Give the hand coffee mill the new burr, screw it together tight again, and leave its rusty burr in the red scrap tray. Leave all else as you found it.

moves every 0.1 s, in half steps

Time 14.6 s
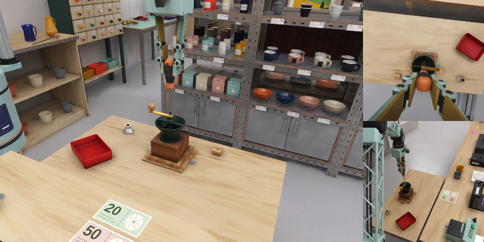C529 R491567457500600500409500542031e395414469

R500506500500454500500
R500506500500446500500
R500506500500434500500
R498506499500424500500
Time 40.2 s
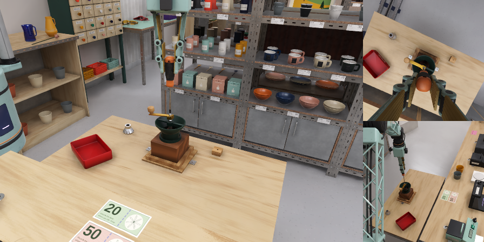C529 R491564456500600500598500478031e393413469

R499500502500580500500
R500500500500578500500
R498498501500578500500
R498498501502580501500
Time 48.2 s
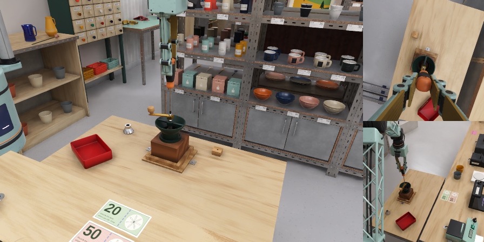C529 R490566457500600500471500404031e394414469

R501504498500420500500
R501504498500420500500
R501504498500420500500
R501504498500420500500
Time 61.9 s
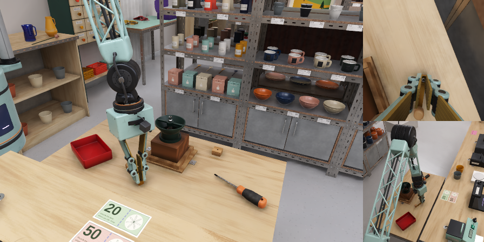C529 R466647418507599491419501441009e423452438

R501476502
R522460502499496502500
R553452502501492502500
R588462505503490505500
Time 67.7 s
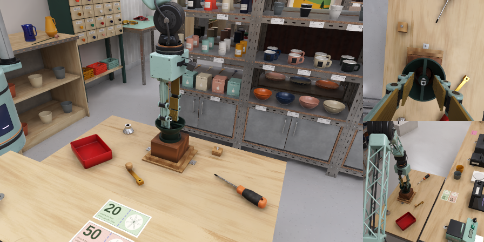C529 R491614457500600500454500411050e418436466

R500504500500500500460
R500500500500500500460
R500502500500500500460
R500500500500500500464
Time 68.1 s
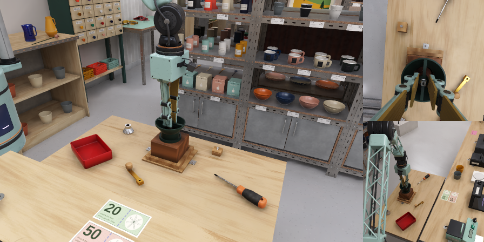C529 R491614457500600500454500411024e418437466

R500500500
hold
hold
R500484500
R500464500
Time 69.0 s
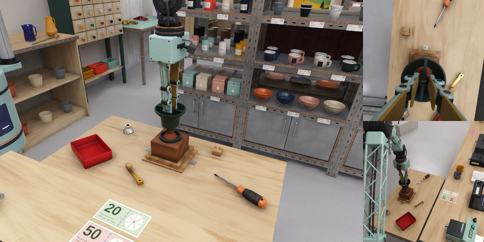C529 R491598457500600500454500411024e410428467

R501406498
R500402492
R504442464
R508500432500500500500
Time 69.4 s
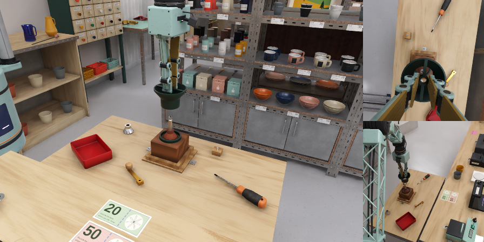C529 R491580455500600500454500411024e401420467

R510554418
R507578421
R508590425
R507592427
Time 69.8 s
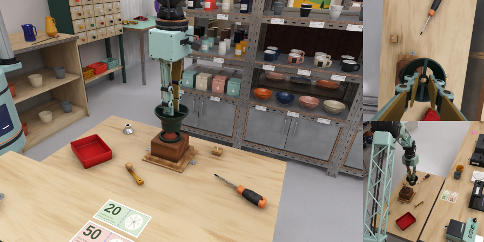C529 R493595436499600502454501411024e409430455

R507594427
R507594429
R505596433
R505598443
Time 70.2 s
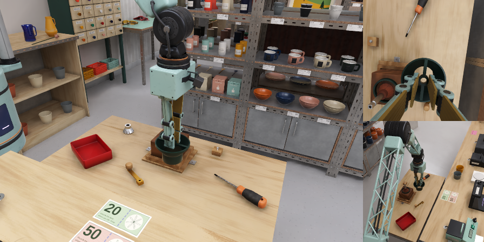C529 R494616421499600501454501411024e419444443

R503596459
R502586476
R501558488
R499528496
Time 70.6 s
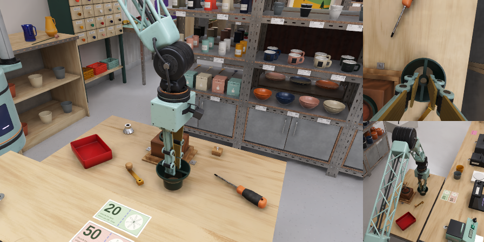C529 R495634414500600501454500411024e426456437

R498510501
R499510502500500500526
hold
hold
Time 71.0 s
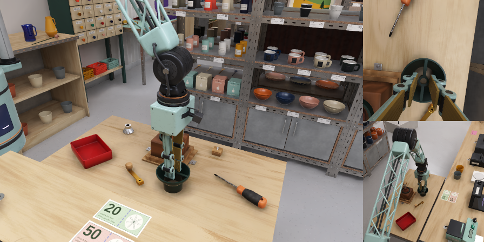C529 R495636414500600500454500411037e427458437

hold
hold
hold
hold
hold
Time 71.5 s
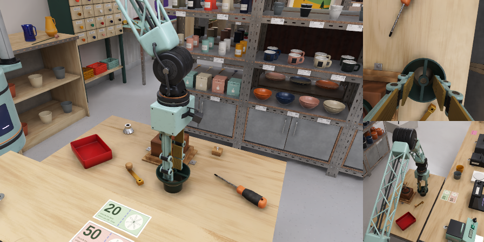C529 R495636414500600500454500411050e427458437

R499482502
R498458506
R497430520
R496416538
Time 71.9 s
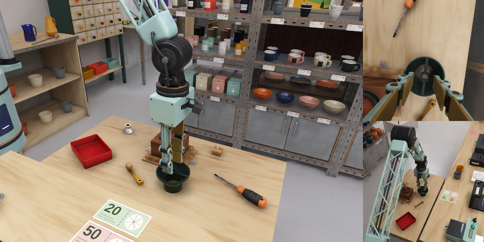C529 R494630416500600500454500411050e423451440

R497412559
R494416575499500502500
R494426585
R492432593
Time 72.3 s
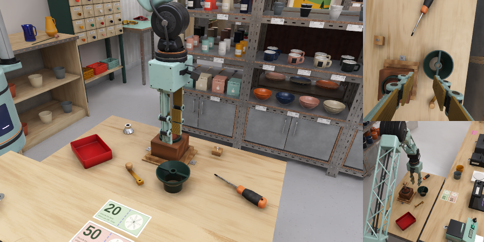C529 R493609432501600499454500411050e416437452

R491442597
R493454597
R494500585
R495550565
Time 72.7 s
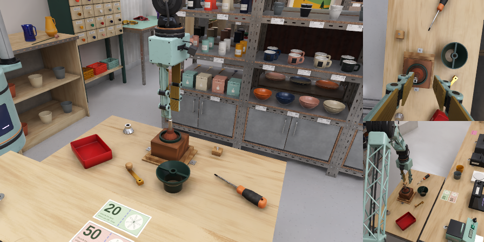C529 R491601452501600499454499411050e412430465

R499586535
R497592512
R499572502
R500544500
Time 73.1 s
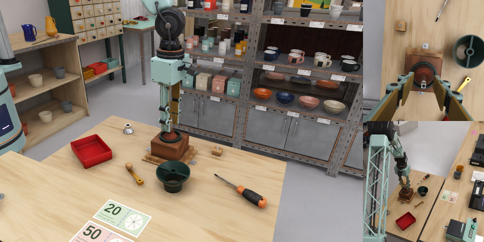C529 R491619457499600499454499411050e421440466

R498520499
R501512498501500498460
R502508501501500498460
R500502500500500500460
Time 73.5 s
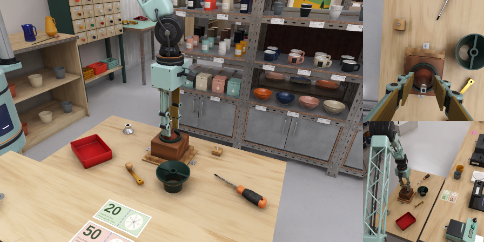C529 R491622457500600500454500411050e422442466

hold
R500500500500500500460
R500500500500500500472
hold
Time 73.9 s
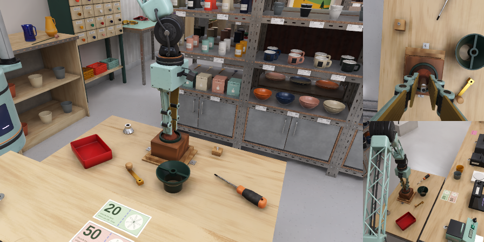C529 R491622457500600500454500411025e422442466

hold
hold
hold
R500482500
R500460500
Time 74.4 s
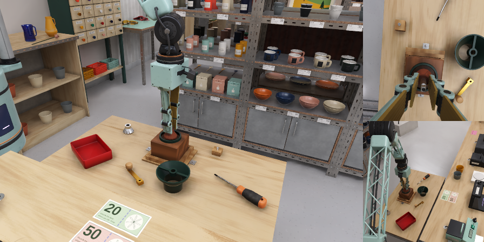C529 R491620456500600500454500411025e421441466

R499434502
R500420500
R498412499
R494416500
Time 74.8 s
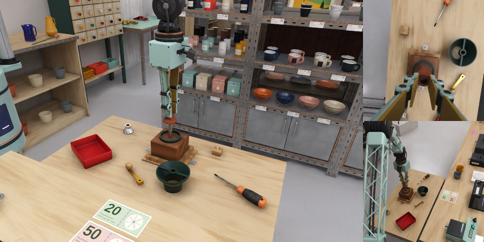C529 R491602457501600500454500411025e413431467

R461440500
R421468500
R395504499
R384534500
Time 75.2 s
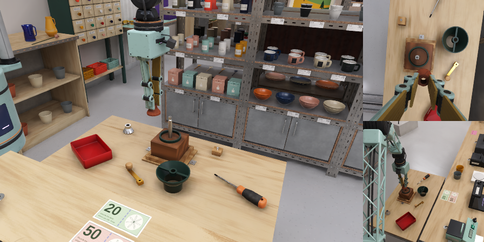C529 R476597457502600500454501411025e401420467

R384552500
R384552500
R384550500
R384552500
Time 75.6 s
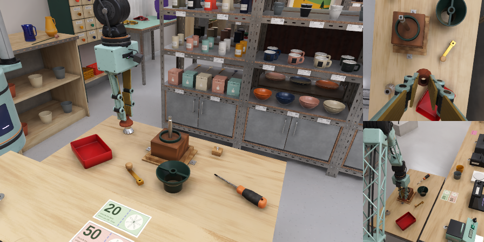C529 R447610457502600500454501411025e398417465

R384552500
R384550500
R386550501
R396550501
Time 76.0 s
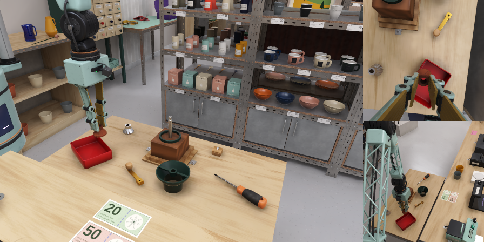C529 R422621457502600500454501411025e400419462

R427548501
R458542501
R484524500
hold
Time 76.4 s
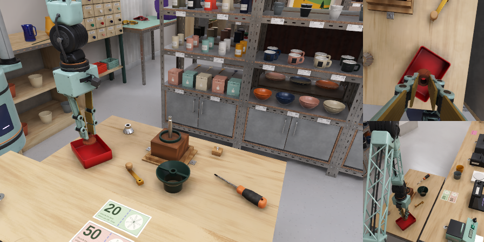C529 R414629457500600500454500411025e406426458

R500498500
hold
hold
R500524500
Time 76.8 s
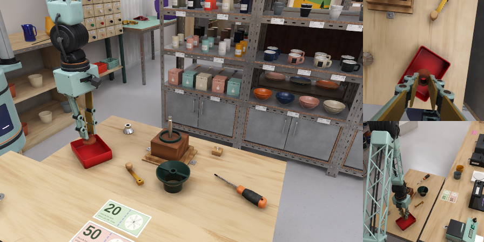C529 R414629457500600500454500411025e407426458

R501550498
R502564499
R498558499
R500540500
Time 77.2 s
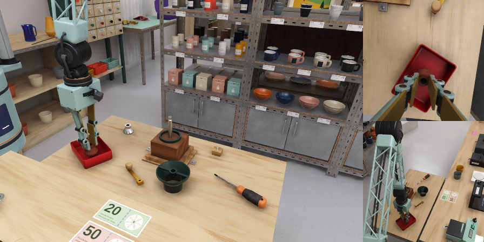C529 R414641457500600500454500411025e418438456

R500518500501500498513
hold
R500502500500500500500
hold
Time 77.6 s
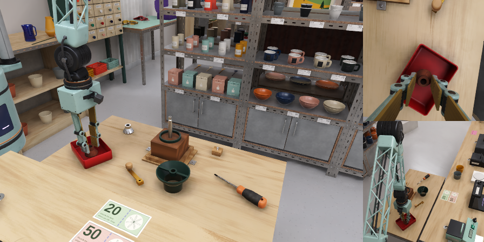C529 R414643457500600500454500411038e420441455

hold
hold
R501480502500500500512
R504458507
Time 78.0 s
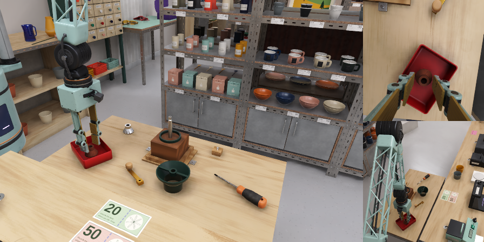C529 R414640457500600500454500411050e418439456

R520442534
R539444562
R554464585
R561488597
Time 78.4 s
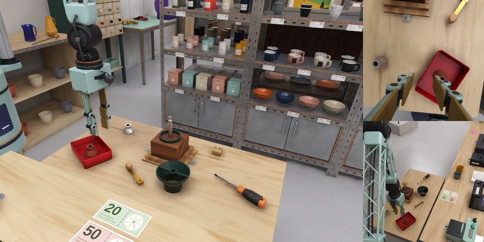C529 R423630471500600500454500411050e411428470

R566504601
R566508602
R564512600
R561518597
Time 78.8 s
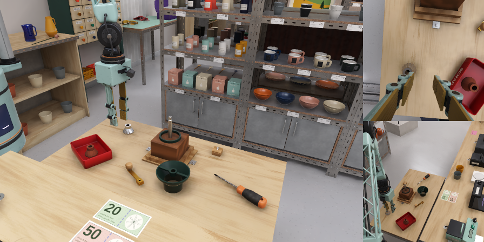C529 R437633493499600499454498411050e414431490

R543524572
R524528542
R510522517
hold
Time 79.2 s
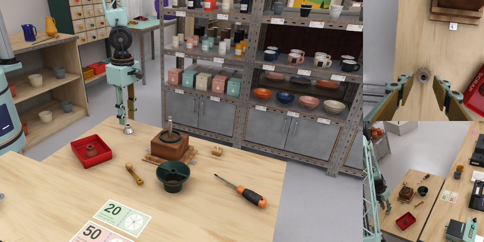C529 R442637501499600499454499411050e418437498

hold
hold
R502514501
R502524499
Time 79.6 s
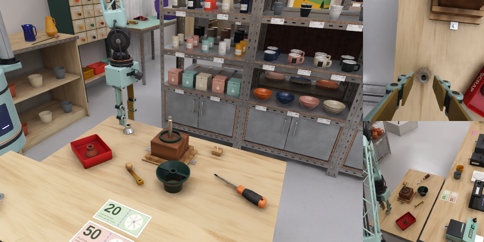C529 R442639501500600500454500411050e419438498

R502530499
R498526499
R498518499
R500510500
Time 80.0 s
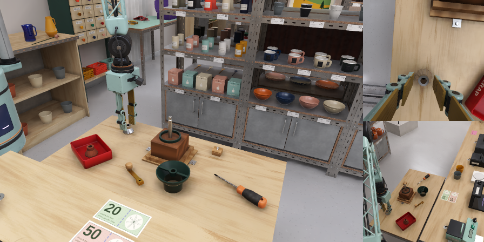C529 R442644500500600500454500411050e423443498

hold
hold
R500500500500500500460
R500500500500500500460
R500500500500500500460
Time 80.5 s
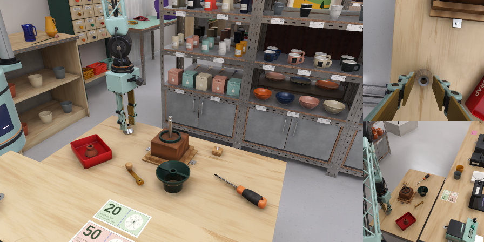C529 R442644500500600500454500411041e423443498

R500500500500500500460
hold
hold
hold
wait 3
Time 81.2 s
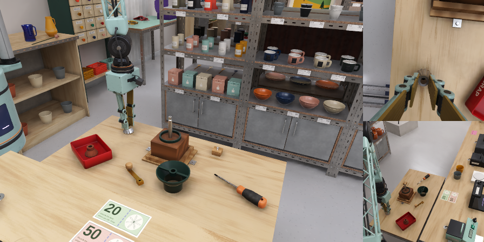C529 R442644500500600500454500411025e423443498

R505480495
R514458487
R531436471
R552426454
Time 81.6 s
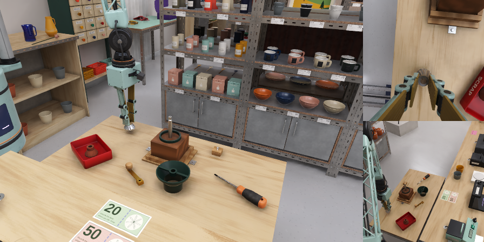C529 R444638498500600500454500411025e418436494

R565422443
R570424438
R573426437
R571426436
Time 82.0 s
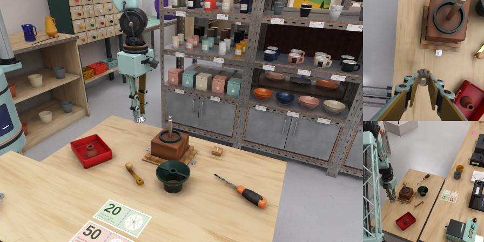C529 R458621486499600501454501411025e411427483

R571426436
R571428436
R572426439
R571428436
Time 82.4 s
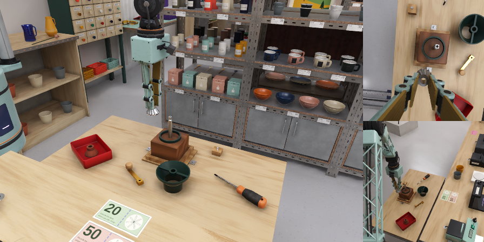C529 R476602470499600501454501411025e406423474

R573444435
R573466437
R551502456
R525528478
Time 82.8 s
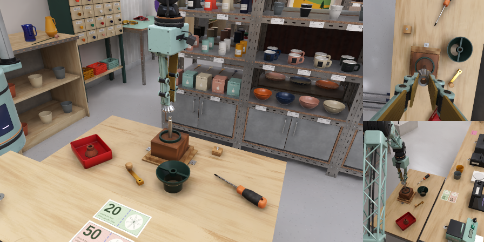C529 R490594457498600502454500411025e408426467

R508526494
R502510501
hold
hold
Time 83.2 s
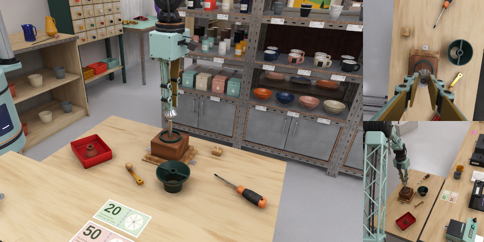C529 R491597456500600500454500411025e410428467

hold
hold
R500506500
R498512499
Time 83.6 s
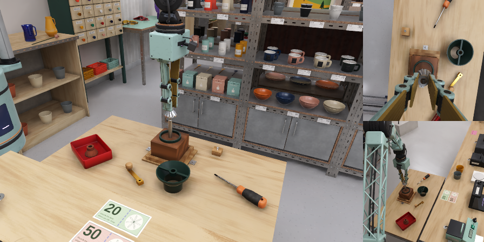C529 R491598457500600500454500411025e410428467

R500518500
R500516500
R500510500
hold
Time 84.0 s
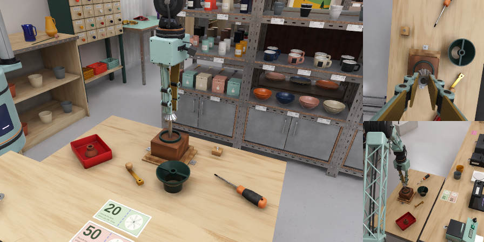C529 R491601456500600500454500411025e412430467

hold
hold
R500518500
R500540500
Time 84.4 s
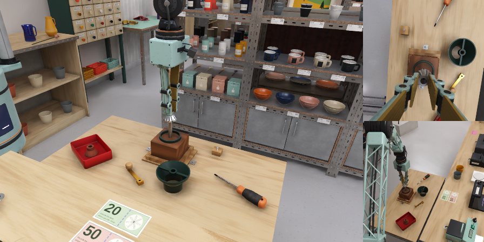C529 R491604456500600500454500411025e413431467

R500564500
R499572502
R500568500
R500552500
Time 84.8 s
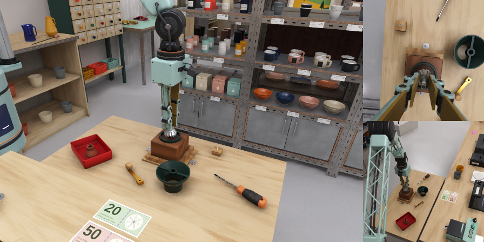C529 R491618457499600500454500411025e420439466

R498530499
R500516500501500498525
hold
hold
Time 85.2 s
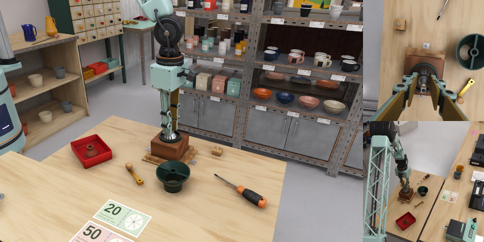C529 R491622457500600500454500411038e422442465

hold
hold
hold
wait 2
R500478500
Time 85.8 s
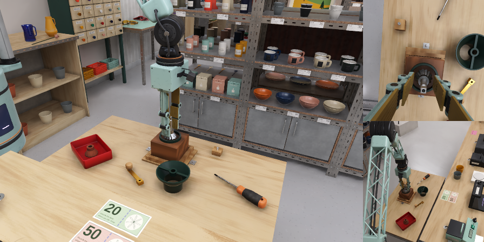C529 R491622457500600500454500411050e422442465

R500452500
R498416499
R502400494
R502414468499500502500
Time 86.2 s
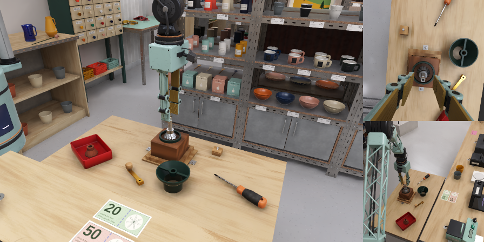C529 R491603455501600500454501411050e414432466

R505452433
R510510409
R509552403
R510578401
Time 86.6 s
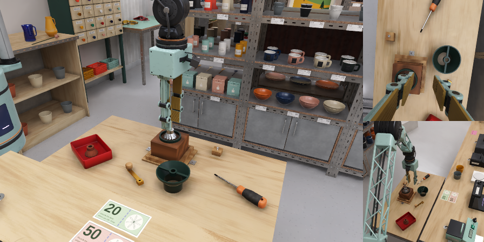C529 R492605439500600501454500411050e414434456

R510582401
R507582405
R507580413
R503566441
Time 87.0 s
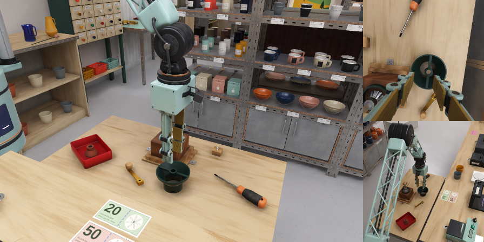C529 R494624417499600502454501411050e422448441

R502550468
R501530488
hold
hold
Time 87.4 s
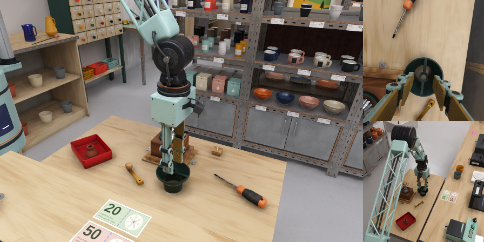C529 R495629414500600501454500411050e424453438

hold
R500514500498498499500
R498524499
R500530500500498500500
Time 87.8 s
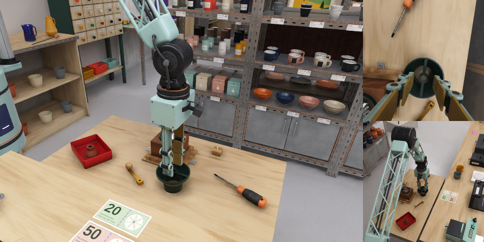C529 R494633414500600500455500411050e425454438

R500528500
R500520500
R500510500
hold
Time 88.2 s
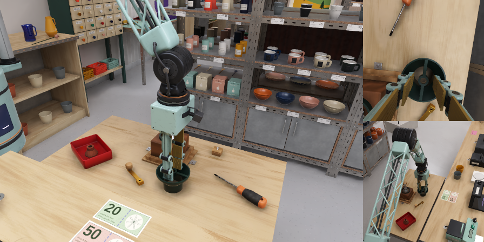C529 R495636414500600500455500411050e427458437

hold
R500500500500500500460
R500500500500500500460
R500500500500500500460
R500500500500500500460
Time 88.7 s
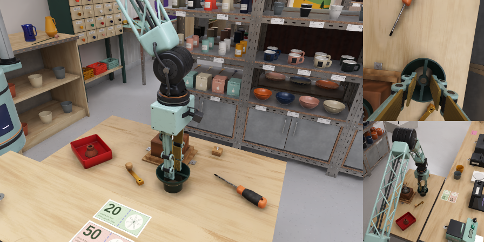C529 R495636414500600500455500411036e427458438

R500500500500500500464
hold
hold
hold
R500476500
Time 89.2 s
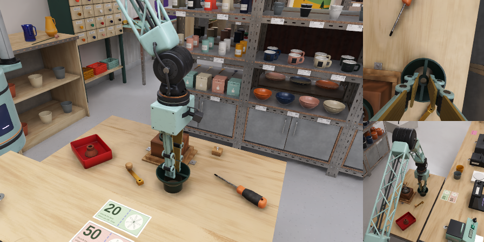C529 R495636414500600500455500411024e427458438

R499448504
R497412518
R497392534
R496384555
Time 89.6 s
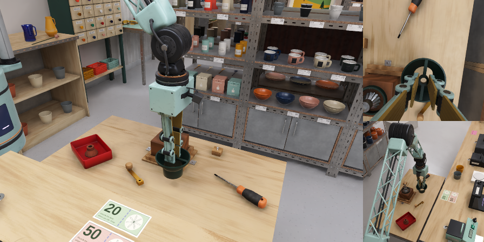C529 R494620418501600500455500411024e420446442

R494388569499502502500
R493398579
R494400585
R493402589
